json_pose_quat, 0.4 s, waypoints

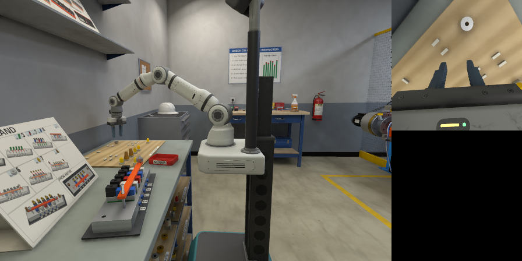R 737 -191 85, 8 -6 -100, -59 -81 0, 38. Base. Camera 89 1102 347, 9 -98 -18, -100 -9 -2
{"arm": {"position": [0.737, -0.191, 0.085], "rotation": [0.015, 0.950, -0.307, 0.047], "gripper": 0.038}, "base": [0.000, 0.000, 0.000]}

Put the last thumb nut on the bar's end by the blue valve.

{"arm": {"position": [0.782, -0.260, 0.077], "rotation": [0.014, 0.973, -0.223, 0.059]}}
